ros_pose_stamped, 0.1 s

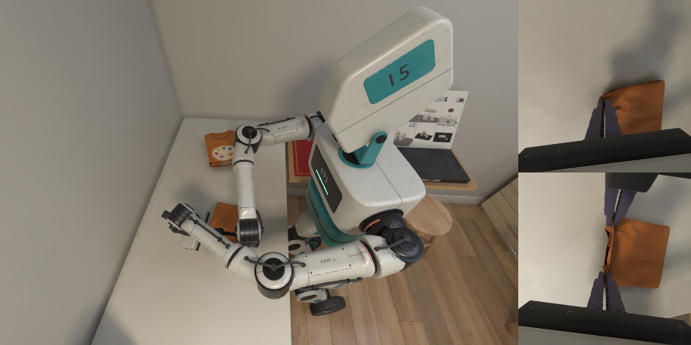R 414 48 828, 6 -25 -97, -40 -89 20, 6. L 536 -5 829, -16 -16 -98, -38 -90 20, 4. Base. Camera 434 403 1675, -13 -63 -77, -98 19 1
right_pose: {position: {x: 0.4143, y: 0.0482, z: 0.8284}, orientation: {x: 0.971, y: -0.200, z: 0.056, w: 0.116}}
right_gripper: {position: 0.0061}
left_pose: {position: {x: 0.5358, y: -0.0049, z: 0.8288}, orientation: {x: 0.974, y: -0.199, z: -0.062, w: 0.093}}
left_gripper: {position: 0.0044}
base: {forward: 0.0000, left: 0.0000, turn_left: 0.000}

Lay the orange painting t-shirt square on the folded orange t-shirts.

right_pose: {position: {x: 0.4129, y: 0.0448, z: 0.8430}, orientation: {x: 0.971, y: -0.200, z: 0.055, w: 0.116}}
right_gripper: {position: 0.0069}
left_pose: {position: {x: 0.5344, y: -0.0088, z: 0.8435}, orientation: {x: 0.974, y: -0.199, z: -0.062, w: 0.093}}
left_gripper: {position: 0.0000}
